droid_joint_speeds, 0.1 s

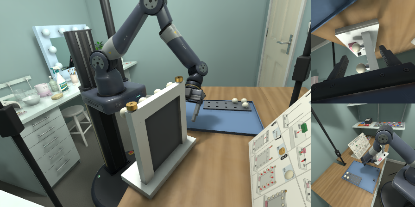R joints -29 59 86 -49 65 -38, 495 63 105, 11 -72 -69, 99 16 -1, 79. Torso joints 580. Base. Camera 843 -413 454, -66 62 -43, 72 68 -12

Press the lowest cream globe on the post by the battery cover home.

[0.14, 0.26, -0.08, -0.16, 0.02, 0.24, 0.28, 0.000, 0.000, 0.000, 0.00]
